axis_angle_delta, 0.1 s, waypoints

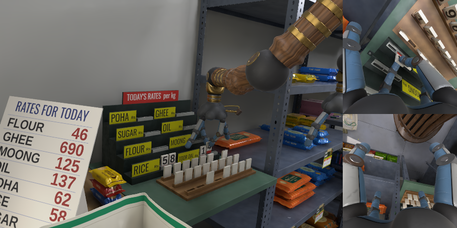R 399 79 180, 0 0 -100, 0 100 0, 195, tips 0 -110 179, 109 0 179, 0 109 179, -109 0 179. L 677 449 90, 1 1 -100, -87 -50 -1, 3, tips 0 11 180, 127 0 171, 0 -12 180, -130 0 170. Base. Camera -397 847 436, 96 -20 -20, -19 -98 7

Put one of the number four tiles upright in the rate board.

right position: 0.0 0.1 0.0; rotation: 0.49 -0.87 -0.02 0.1
left position: 0.0 0.0 -0.9; rotation: -0.54 0.81 -0.22 0.6; gripper: 0.0; thumb: 0.0 -0.6 -0.3; index: 0.0 0.0 0.0; middle: 0.0 0.7 -0.5; ring: -0.5 0.0 -0.4
base: 0.0 0.0 0.0
